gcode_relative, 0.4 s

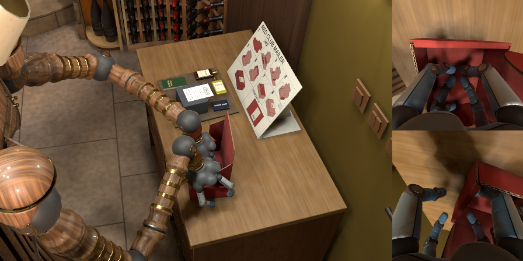R 646 -51 842, 36 -17 -92, 67 73 13, 80, tips 0 -50 178, 50 0 179, 0 50 179, -51 0 179. L 658 95 825, 21 0 -98, 84 52 18, 22, tips 0 21 179, 21 0 179, 0 -21 179, -21 0 179. Base. Camera 224 -901 2329, 24 59 -77, 93 -38 0

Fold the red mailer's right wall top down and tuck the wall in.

T1 G91 G1 X-0.2 Y-0.2 Z0.1 A0.0 B0.0 C0.0 S79.2
T1 M100 (ring) -0.9 -0.2 0.1
T2 G91 G1 X0.8 Y0.0 Z-6.2 A0.0 B0.0 C0.0 S23.9
T2 M100 (index) 1.0 -0.4 0.3
T2 M100 (middle) 1.3 -2.0 0.8
